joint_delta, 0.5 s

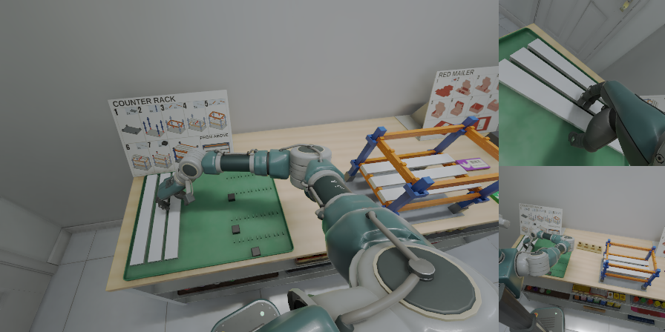R joints 58 26 -81 83 77 -46 -24, 534 58 900, 0 1 -100, 28 96 0, 50, tips 15 15 124, 23 79 125, 7 79 125, -10 40 66, -22 39 60. Torso joints 817. Base. Head -26 51. Camera 123 -35 1533, 56 -27 -78, -43 -90 0

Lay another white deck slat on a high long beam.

R499499500497505499495499t500500500i500500500m500499500r500500500l501500500 B500500500
